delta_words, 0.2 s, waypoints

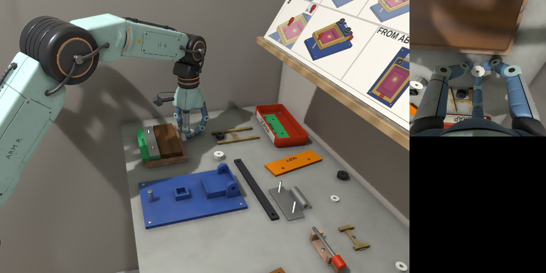R -43 509 839, 0 100 0, 19 0 98, 20, tips 0 -17 146, 16 10 146, -16 9 146. Base. Camera 523, 0 53 85, 100 0 0

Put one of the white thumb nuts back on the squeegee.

R left 6 up 50 near 2 ccw 7 close 15t500512495i485492492m515491492 B499500500
